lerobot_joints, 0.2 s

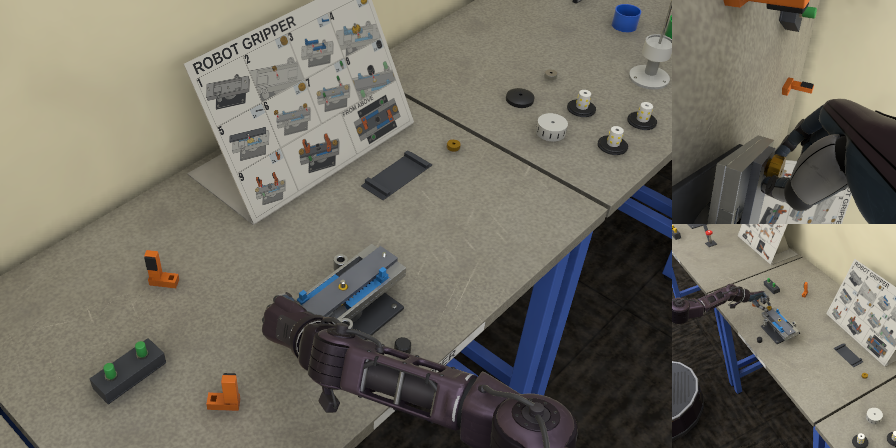R joints 73 35 -85 73 24 -37 -2, 716 -188 74, 64 -51 -58, 62 78 0, 10, tips 12 22 104, 14 54 104, 6 36 57, -8 33 51, -18 34 46. Torso joints 645. Base. Camera -40 79 1046, 66 -29 -70, -40 -92 0
{"j1.pos": 73.5, "j2.pos": 34.9, "j3.pos": -84.9, "j4.pos": 72.8, "j5.pos": 23.9, "j6.pos": -37.5, "j7.pos": -1.6, "grip.pos": 13, "thumb_x.pos": 12.5, "thumb_y.pos": 22.2, "thumb_z.pos": 104.1, "index_x.pos": 14.3, "index_y.pos": 53.6, "index_z.pos": 104.1, "middle_x.pos": 5.5, "middle_y.pos": 36.5, "middle_z.pos": 56.8, "ring_x.pos": -8.2, "ring_y.pos": 33.5, "ring_z.pos": 50.8, "little_x.pos": -17.6, "little_y.pos": 33.8, "little_z.pos": 46.0, "t1.pos": 644.6, "forward.pos": 0.0, "left.pos": 0.0, "turn_left.pos": 0.0}

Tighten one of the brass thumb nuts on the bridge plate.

{"j1.pos": 72.5, "j2.pos": 32.9, "j3.pos": -82.9, "j4.pos": 72.5, "j5.pos": 19.5, "j6.pos": -43.7, "j7.pos": 2.8, "grip.pos": 0, "thumb_x.pos": 17.5, "thumb_y.pos": 58.3, "thumb_z.pos": 86.0, "index_x.pos": 18.7, "index_y.pos": 22.7, "index_z.pos": 87.1, "middle_x.pos": 5.5, "middle_y.pos": 36.5, "middle_z.pos": 53.8, "ring_x.pos": -8.3, "ring_y.pos": 33.5, "ring_z.pos": 49.4, "little_x.pos": -17.5, "little_y.pos": 33.3, "little_z.pos": 45.2, "t1.pos": 644.7, "forward.pos": 0.0, "left.pos": -0.1, "turn_left.pos": 0.0}
